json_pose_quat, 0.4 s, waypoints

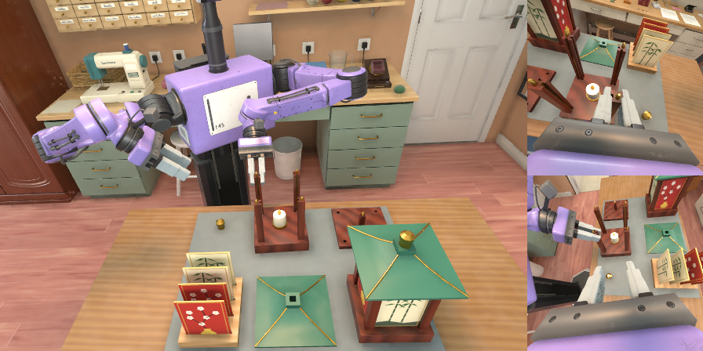R 401 -274 286, 27 65 -71, 92 -39 0, 40. L 415 -87 170, 71 -39 -58, -48 -88 0, 17. Base. Camera 1050 -403 733, -70 37 -61, 51 86 -7
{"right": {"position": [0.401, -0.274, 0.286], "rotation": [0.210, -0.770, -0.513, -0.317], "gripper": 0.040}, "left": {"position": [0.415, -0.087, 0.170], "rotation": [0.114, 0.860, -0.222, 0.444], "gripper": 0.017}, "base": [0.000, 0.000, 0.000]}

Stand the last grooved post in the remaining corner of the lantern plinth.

{"right": {"position": [0.414, -0.278, 0.281], "rotation": [0.211, -0.772, -0.505, -0.323], "gripper": 0.022}, "left": {"position": [0.415, -0.088, 0.169], "rotation": [0.114, 0.860, -0.222, 0.445], "gripper": 0.044}}
